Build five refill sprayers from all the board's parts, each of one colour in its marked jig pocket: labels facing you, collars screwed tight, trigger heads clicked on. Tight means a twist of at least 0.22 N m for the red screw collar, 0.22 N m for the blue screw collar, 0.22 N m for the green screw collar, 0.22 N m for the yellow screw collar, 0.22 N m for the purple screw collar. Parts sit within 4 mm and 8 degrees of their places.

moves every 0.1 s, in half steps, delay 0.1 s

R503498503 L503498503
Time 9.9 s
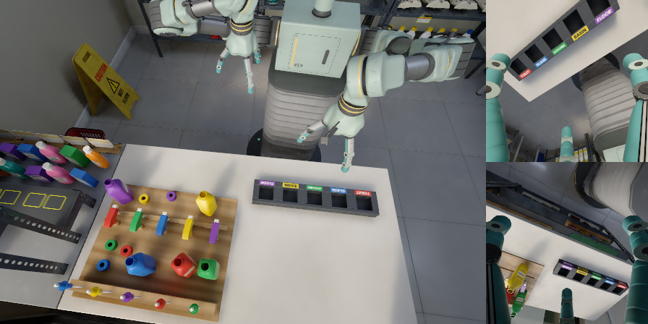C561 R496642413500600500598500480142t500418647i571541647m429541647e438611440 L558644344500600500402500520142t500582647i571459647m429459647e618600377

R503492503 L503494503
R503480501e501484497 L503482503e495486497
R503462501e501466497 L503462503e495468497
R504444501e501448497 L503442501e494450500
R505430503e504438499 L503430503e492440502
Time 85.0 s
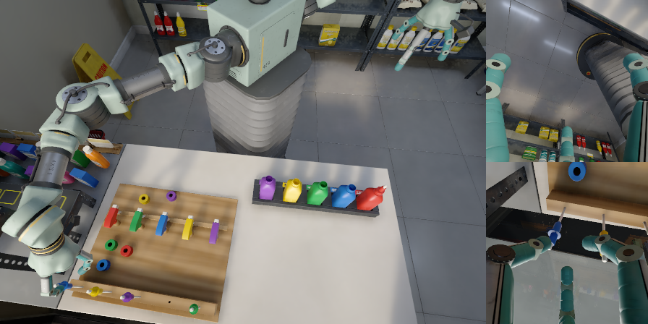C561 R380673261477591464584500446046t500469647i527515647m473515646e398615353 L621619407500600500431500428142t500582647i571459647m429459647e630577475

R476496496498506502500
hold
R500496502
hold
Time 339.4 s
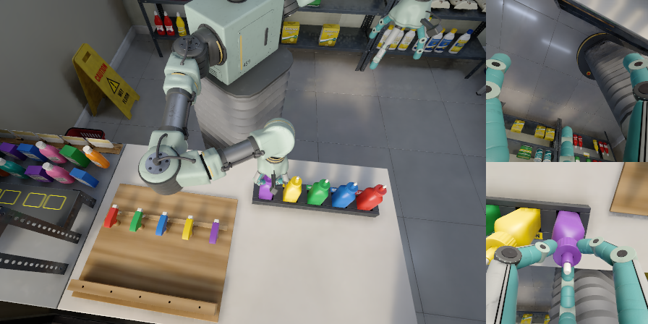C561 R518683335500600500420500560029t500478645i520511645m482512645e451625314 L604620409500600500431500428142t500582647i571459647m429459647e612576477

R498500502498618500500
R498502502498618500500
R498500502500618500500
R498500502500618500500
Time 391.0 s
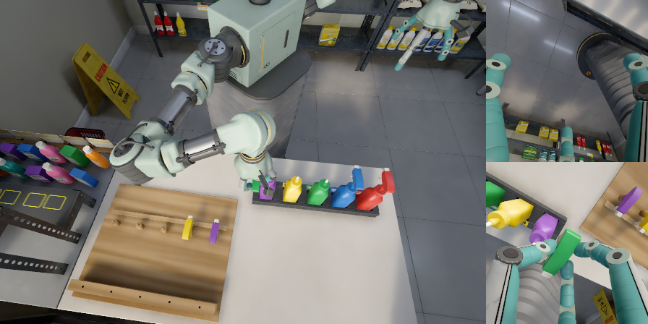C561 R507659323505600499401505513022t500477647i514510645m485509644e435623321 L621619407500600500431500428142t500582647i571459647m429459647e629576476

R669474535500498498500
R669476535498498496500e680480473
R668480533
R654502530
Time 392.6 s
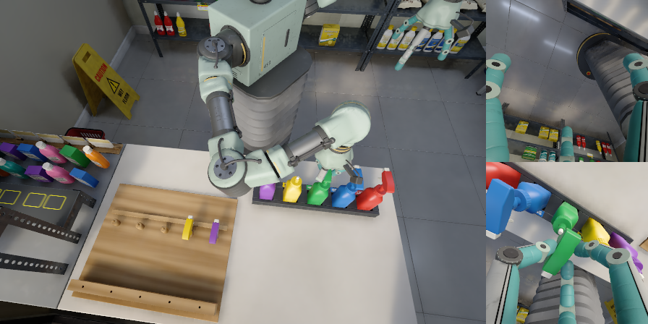C561 R559665331507600499401507511022t500477647i514510645m485509644e490627313 L621620408500600500431500428142t500582647i571459647m429459647e629576476

R514504496
R508508498
R502510500
R500510500
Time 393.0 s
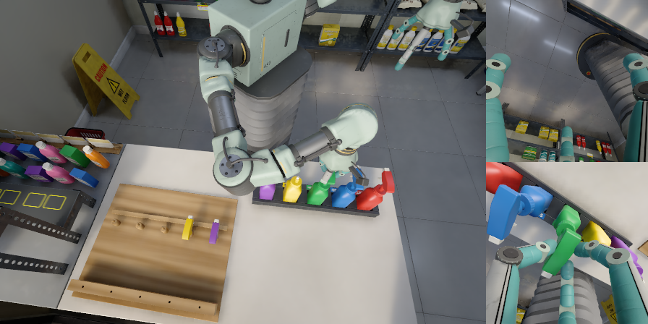C561 R561666330505600498401506509022t500477647i514510645m485509644e492626314 L621620408500600500431500428142t500582647i571459647m429459647e629576476

R498510502
hold
hold
hold
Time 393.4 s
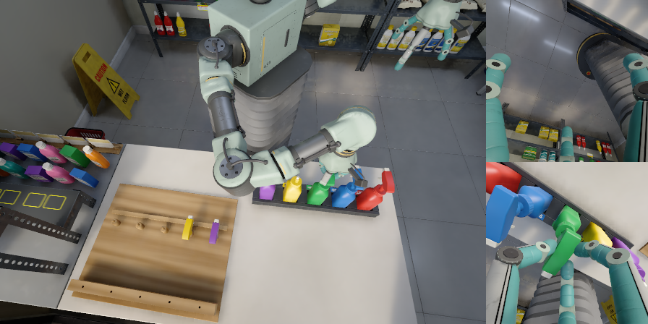C561 R561667330506600498401506509022t500477647i514510645m485509644e492627314 L621619408500600500431500428142t500582647i571459647m429459647e629576476

hold
hold
R498500502
R496500502
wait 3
R498508502
R498516502
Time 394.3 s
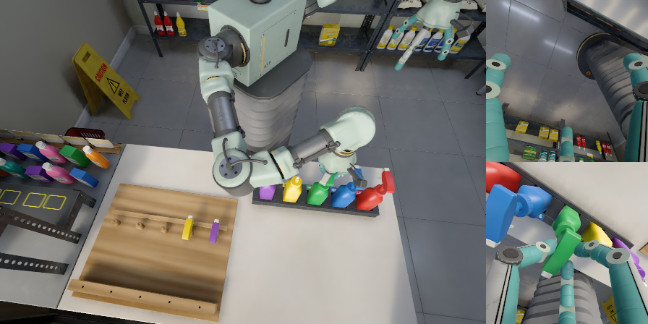C561 R561668330506600498401506509022t500477647i514510645m485509644e492628314 L621620408500600500431500428142t500582647i571459647m429459647e629576476

R498522502
R498524500
R498522500
hold
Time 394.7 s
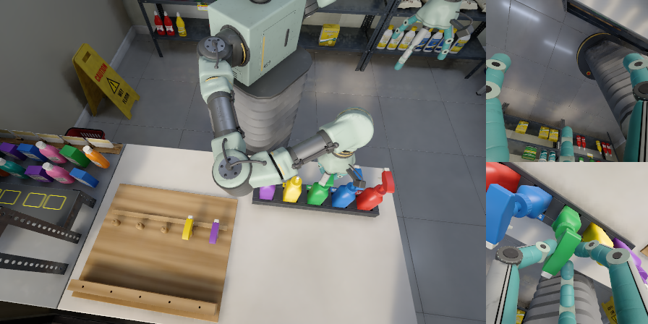C561 R561669330506600498401506509022t500477646i514510645m485509644e492629314 L621619408500600500431500428142t500582647i571459647m429459647e629576476

R498508500
R498502502
hold
R498502502
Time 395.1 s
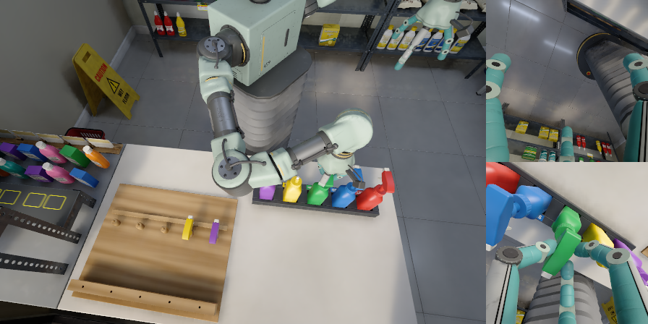C561 R561670330506600498401506509022t500477646i514510645m485509644e491629314 L621620408500600500431500428142t500582647i571459647m429459647e629576476

R498502502
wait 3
R498500502t500512495i496494497m503495498
Rt500501500i499500500m501500500
Rt500498500i501501500m499501500
R498500502t500497500i503501500m497501500
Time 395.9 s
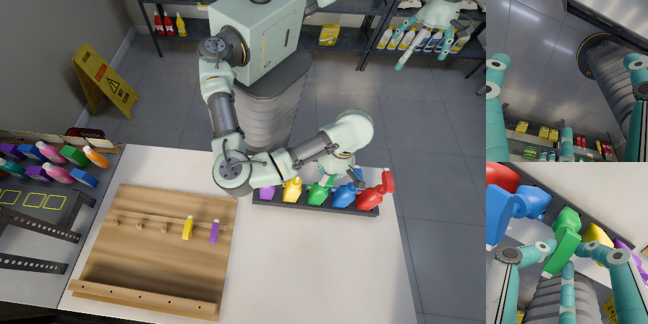C561 R561670330506600498401506509024t500476647i514511645m485510645e492629314 L621620408500600500431500428142t500582647i571459647m429459647e629576476

Rt500497500i504501500m496501500
R498494502t500493500i511504501m491504501
R498466502t500484500i518508502m484508502
R492438500t500487500i516508502m485508502
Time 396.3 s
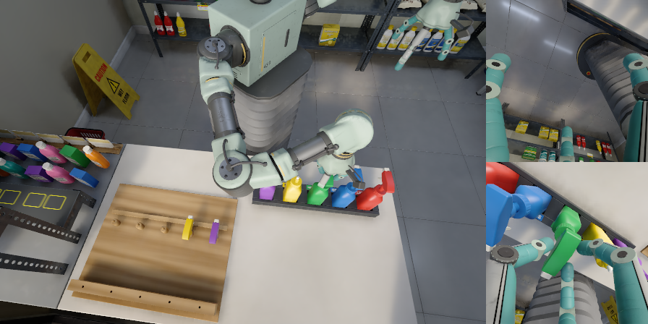C561 R561670330506600498401506509037t500470647i521513645m479513645e492629314 L621620408500600500431500428142t500582647i571459647m429459647e629576476

R460426489i511506501m489506501e474460494
R418436479i506503500m494503500
R376466468500502502500
R353494462
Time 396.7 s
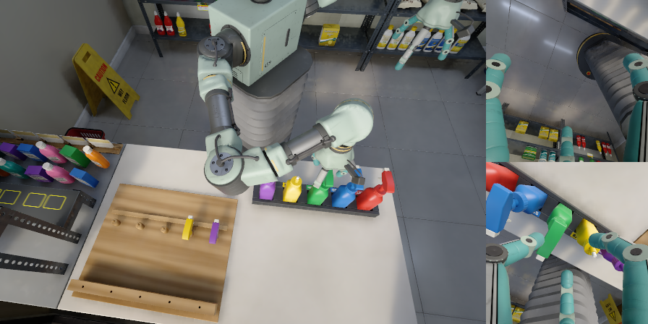C561 R554660328506600498401506509064t500459647i534520647m466520646e488623313 L622620408500600500431500428142t500582647i571459647m429459647e630576476

R341516458502502504500m499501500
R339528455
R341534458502502504500
R343540460
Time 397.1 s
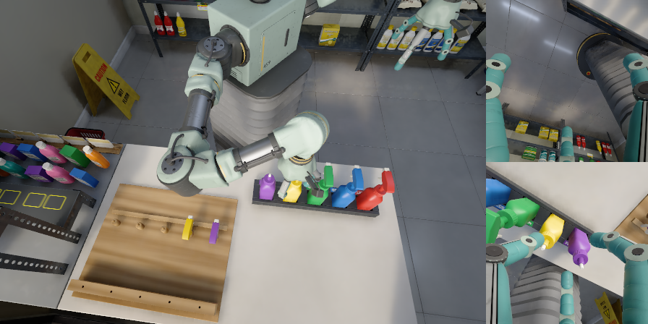C561 R528662321504600499401505510066t500459647i535521647m465520646e462623313 L621619408500600500431500428142t500582647i571459647m429459647e630576476

R345544460500502504500
R345550460
R347554460500502504500
R349558462
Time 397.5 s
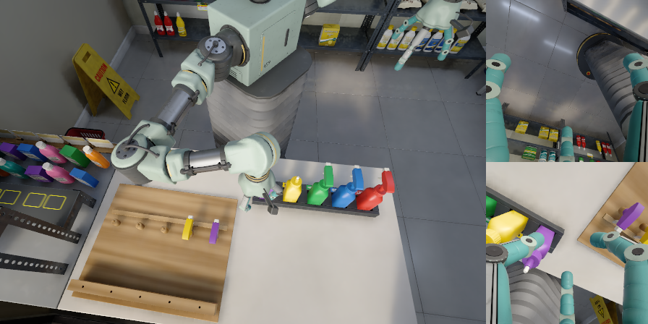C561 R503670314503600499401503511066t500459647i535521647m465521646e435624321 L621619408500600500431500428142t500582647i571459647m429459647e630576476

R349560462500504502500
R351562462500504502500e401470580
R351564462e419470575
R355564462500502502500e435472567
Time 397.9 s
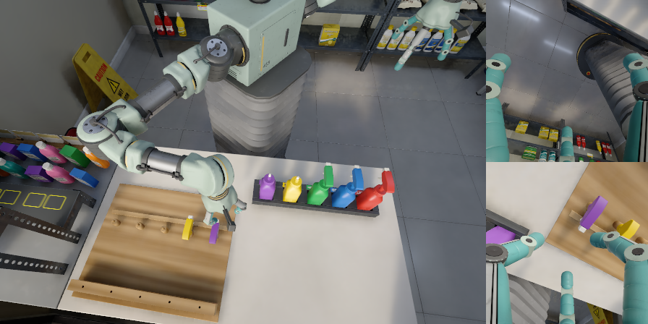C561 R478680307502600500401502512066t500459647i535521647m465521646e415619334 L621619408500600500431500428142t500582647i571459647m429459647e630576476

R359562464500502502500e449474557
R371560466e461482545
R390550474500502502500e476486532
R416538481e486490520
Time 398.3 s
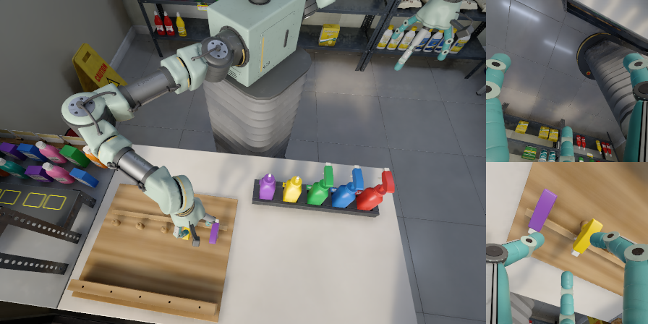C561 R456691301501600500401501513066t500459647i535521647m465521646e405615345 L621619408500600500431500428142t500582647i571459647m429459647e629576476

R448522489e494498508
Re500500500
hold
hold
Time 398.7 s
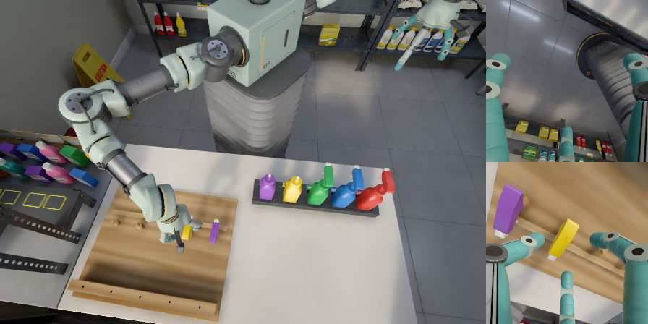C561 R447695298500600500401500514066t500459647i535521647m465521646e402614348 L621619408500600500431500428142t500582647i571459647m429459647e629576476

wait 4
R502496504
hold
hold
hold
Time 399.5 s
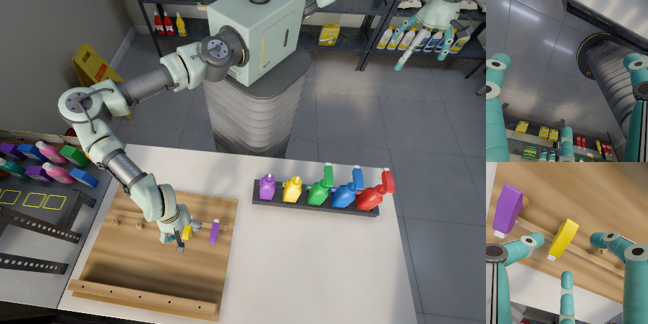C561 R447695298500600500401500514066t500459647i535521647m465521646e402613348 L621619408500600500431500428142t500582647i571459647m429459647e629576476

R500514502t500505500i497498500m503498500
R498532502500502502500t500513500i490494500m510494500
R498546504i490494500
R500546504t500513499i490494500m510494500
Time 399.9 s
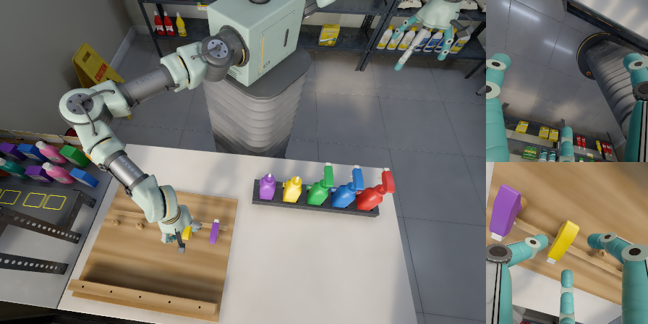C561 R447698298500600500401500514053t500467647i530518647m470518646e403614347 L621619408500600500431500428142t500582647i571459647m429459647e629576476

R500536504t500512500i490494500m510494500
R500526502t500505500i490494500m510494500
R500514502t500505500i495497500m505497500
Rt500505498i497498498m502498499
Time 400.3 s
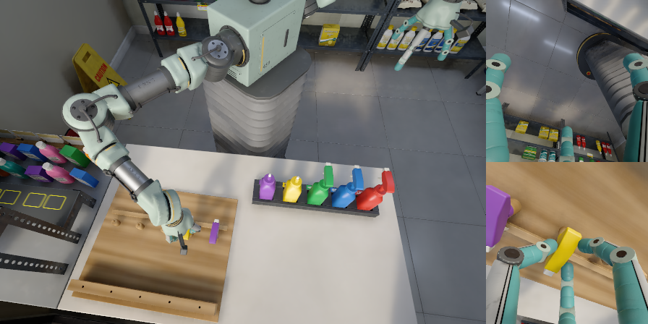C561 R447705298499600500401499515030t500477647i520512647m481512647e404615345 L621620408500600500431500428142t500582647i571459647m429459647e629576476

Rt500513494i492493494m508494495
Rt500518491i484488490m515489490
R498500504t500519491i484487490m516487490
Rm514487491
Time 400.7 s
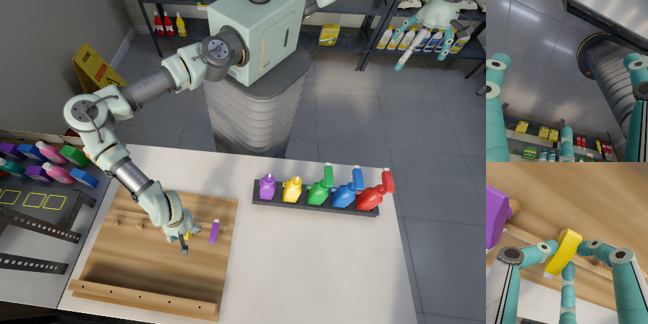C561 R447706298499600500401499515024t500479646i516511645m485512644e405615345 L621620408500600500431500428142t500582647i571459647m429459647e629576476

R498498504t500517492i489487492m510487493
hold
Ri490486493m509487493
hold
Rm509486493
hold
Rt500518491i491486493m508486493
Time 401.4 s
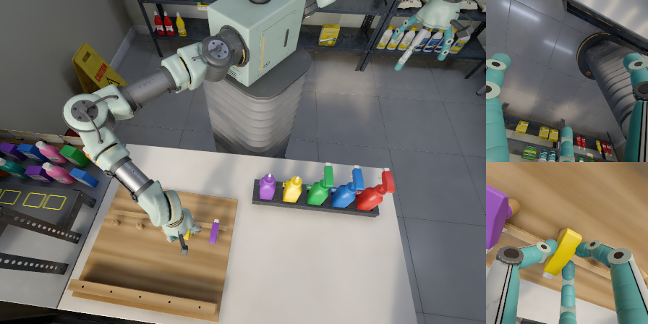C561 R447706298500600500401500515023t500478646i514510644m485511644e404615345 L621619408500600500431500428142t500582647i571459647m429459647e629576476

hold
hold
R500464504t500519491i493486494m507486494
R508428504
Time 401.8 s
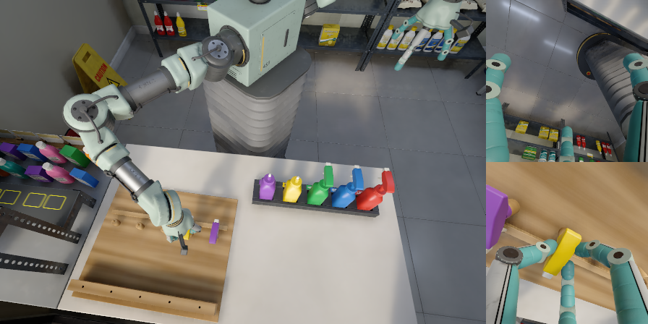C561 R447705298499600500401499515023t500478646i515510644m485510644e404615345 L621619408500600500431500428142t500582647i571459647m429459647e629576476

R538396503498500498500t500518492i486490491m514491492
R578386503e512508484
R618394502
R646406502500498498500t500519492i491489494m508489494
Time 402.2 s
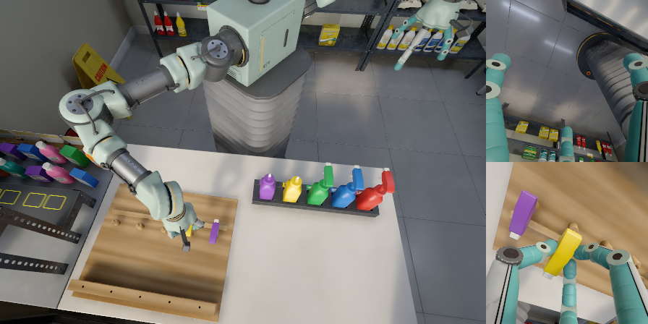C561 R457688298500600499401500515016t500478646i507511641m493511641e405615345 L621619408500600500431500428142t500582647i571459647m429459647e629576476

R660418506500498496500t500519491i497489496m503489496
R664424515
R664432533500498496500t500518491i498488496m502488496
R661438551500498496500
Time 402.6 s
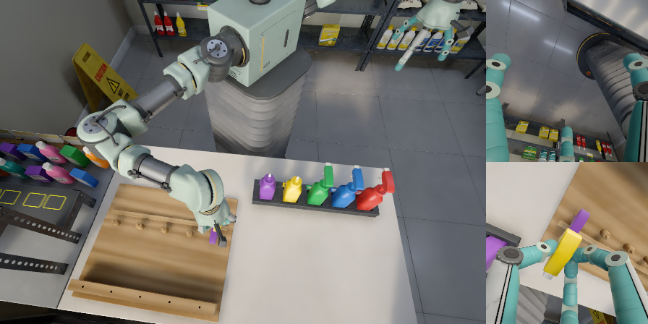C561 R480677299502600499401502514016t500478646i507510641m493511641e414619335 L621620407500600500431500428142t500582647i571459647m429459647e629576476

R657446572500498496500i499487496m501487496
R653454586500498496500
R648462598498498496500t500519491i500487497m500487497
R644468604498498494500
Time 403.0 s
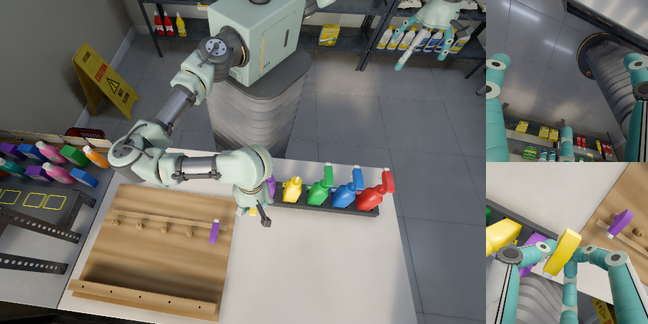C561 R505669310504600499401504513016t500478646i507510641m492510641e433625322 L621619408500600500431500428142t500582647i571459647m429459647e629576476

R634472610
R622476608500498496500i501487498m500487497
R599482596500498496500
R575488575
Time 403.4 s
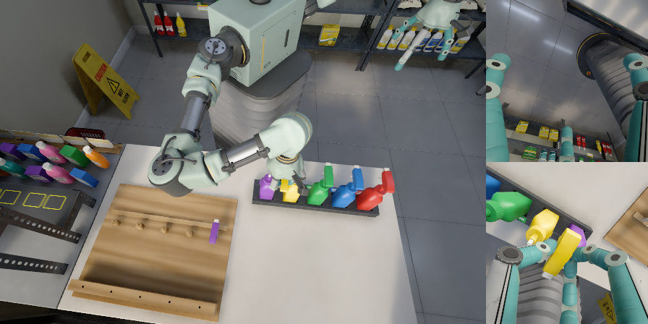C561 R528665327506600498401506512016t500478647i508510642m492510642e456628314 L621620408500600500431500428142t500582647i571459647m429459647e629576476

R543492549t500520490i502486497m499486497
R522494524
Rm498486497
hold
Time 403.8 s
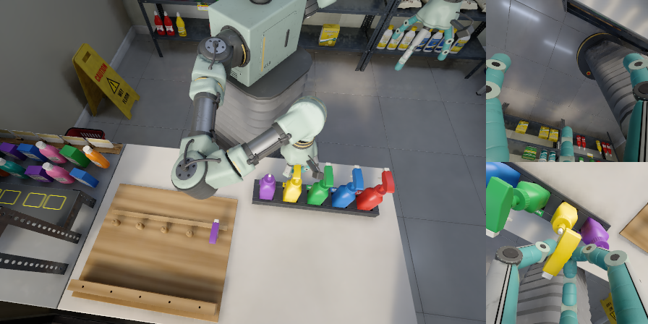C561 R535664334507600499401507511016t500477647i508509642m492509642e469628312 L621620408500600500431500428142t500582647i571459647m429459647e629576476

Ri503486498m497486498
hold
hold
R506498500
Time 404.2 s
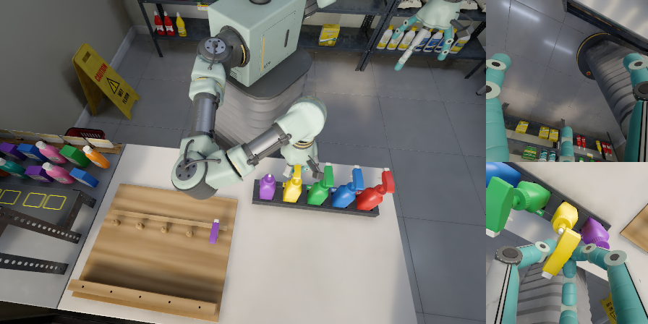C561 R535664334507600499401507511016t500477647i508509642m492509642e469628312 L621619408500600500431500428142t500582647i571459647m429459647e629576476

R512500496498500502500
R516504496
R514506496
R508508500
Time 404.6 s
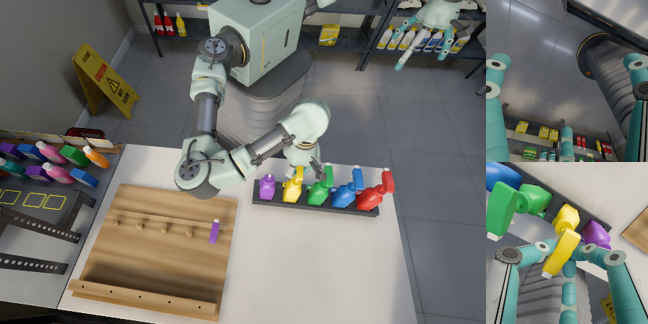C561 R537665334507600498401507511016t500477647i508509642m492509642e471628312 L621619408500600500431500428142t500582647i571459647m429459647e629576476

R504510502
R500510502
R498510502
R498506502
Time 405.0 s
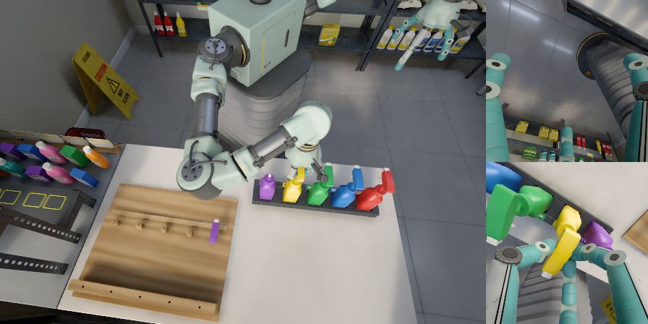C561 R538667333506600498401507511016t500477647i508509642m492509642e472629312 L621620408500600500431500428142t500582647i571459647m429459647e629576476

hold
hold
Rt500522489i504487497m497487497
hold
hold
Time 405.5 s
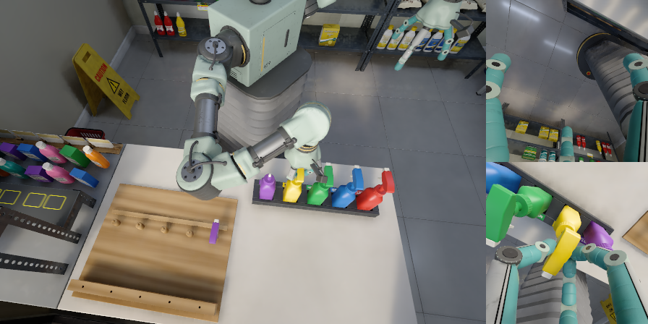C561 R538667333506600498401507511016t500477647i508509642m492509642e471630312 L621619408500600500431500428142t500582647i571459647m429459647e629576476

hold
R498498502
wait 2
R498506502
R498514502
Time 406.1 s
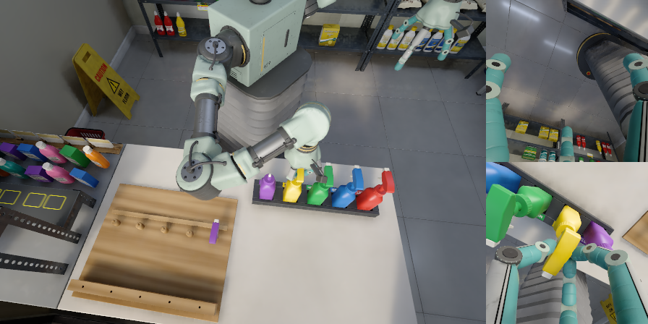C561 R538667333506600498401507511016t500477647i508509642m492509642e471630312 L621619408500600500431500428142t500582647i571459647m429459647e629576476

R498522502
R498524502
R498522502500498502500
R498516502
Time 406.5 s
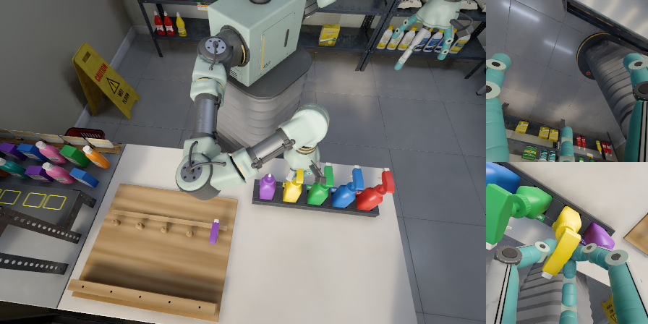C561 R538670333507600498401507511016t500477646i509509641m491509642e471631312 L621619408500600500431500428142t500582647i571459647m429459647e629576476

R498504502
R498498502
hold
R498498502
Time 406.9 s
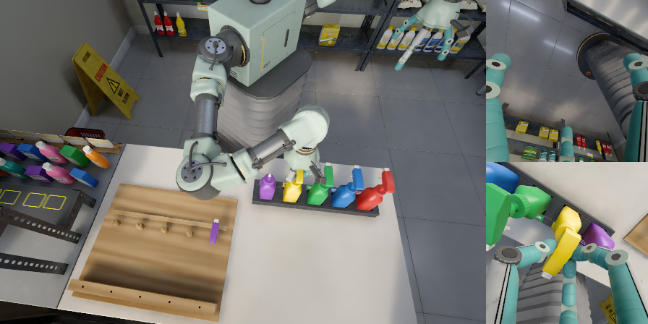C561 R538670333506600498401506510016t500477646i508509641m491509642e471631312 L621620408500600500431500428142t500582647i571459647m429459647e629576476

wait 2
Rt500512496i500496500m500496500
R498496502t500501500i500500499m500500499
Rt500498500i501501500m498501500
Rt500497500i503501500m497501500
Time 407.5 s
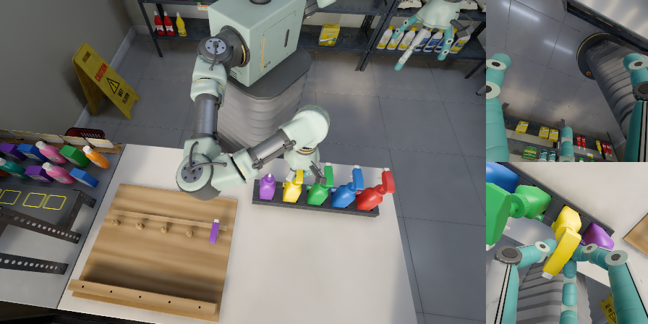C561 R538670333506600498401506510017t500476647i508510642m492510642e471631312 L621619408500600500431500428142t500582647i571459647m429459647e629576476

Rt500496500i505501501m496501501
R500492504t500492499i512504502m489504502
R498464502t500485500i521509504m480509504
R492434498t500488500i520508504m480508504
